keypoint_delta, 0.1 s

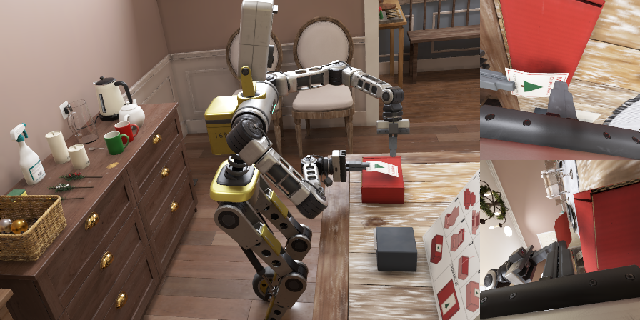R 336 879 1469, 97 0 -25, 0 100 0, 0. L 437 851 1489, -8 94 -33, 97 0 -24, 0. Base. Camera 996, -7 47 88, 99 15 0

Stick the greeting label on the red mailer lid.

R507504520501505501501496502 L500500500 B500500500
